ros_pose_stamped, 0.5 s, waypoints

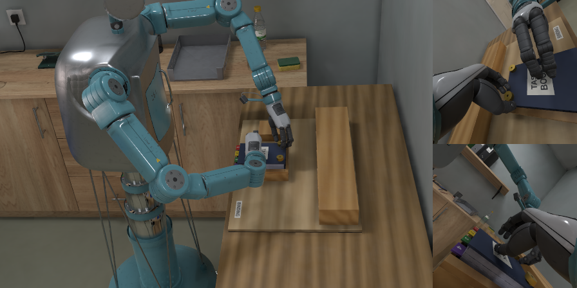R 421 -5 944, -1 71 -70, 0 70 71, 22, tips 15 27 125, 24 64 126, 6 65 125. L 507 40 934, 0 0 -100, -59 81 0, 31, tips 16 -24 124, 24 -69 126, 6 -69 126. Base. Camera 599 -1634 2138, -15 80 -58, 99 11 -10
right_pose: {position: {x: 0.4212, y: -0.0047, z: 0.9436}, orientation: {x: 0.003, y: -0.922, z: -0.388, w: 0.002}}
right_gripper: {position: 0.0224}
right_thumb: {thumb_x: 0.0150, thumb_y: 0.0273, thumb_z: 0.1247}
right_index: {index_x: 0.0242, index_y: 0.0644, index_z: 0.1257}
right_middle: {middle_x: 0.0062, middle_y: 0.0651, middle_z: 0.1253}
left_pose: {position: {x: 0.5072, y: 0.0405, z: 0.9336}, orientation: {x: -0.309, y: 0.951, z: 0.000, w: 0.001}}
left_gripper: {position: 0.0306}
left_thumb: {thumb_x: 0.0156, thumb_y: -0.0238, thumb_z: 0.1244}
left_index: {index_x: 0.0238, index_y: -0.0692, index_z: 0.1257}
left_middle: {middle_x: 0.0063, middle_y: -0.0694, middle_z: 0.1255}
base: {forward: 0.0000, left: 0.0000, turn_left: 0.000}

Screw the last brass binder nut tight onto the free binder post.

right_pose: {position: {x: 0.4214, y: -0.0055, z: 0.9381}, orientation: {x: 0.002, y: -0.922, z: -0.386, w: 0.001}}
right_gripper: {position: 0.0299}
right_thumb: {thumb_x: 0.0130, thumb_y: 0.0193, thumb_z: 0.1255}
right_index: {index_x: 0.0242, index_y: 0.0643, index_z: 0.1257}
left_pose: {position: {x: 0.5093, y: 0.0408, z: 0.9325}, orientation: {x: -0.309, y: 0.951, z: 0.001, w: 0.001}}
left_gripper: {position: 0.0174}
left_thumb: {thumb_x: 0.0150, thumb_y: -0.0303, thumb_z: 0.1243}
left_index: {index_x: 0.0238, index_y: -0.0609, index_z: 0.1258}
left_middle: {middle_x: 0.0063, middle_y: -0.0612, middle_z: 0.1256}
base: {forward: 0.0000, left: 0.0001, turn_left: 0.000}
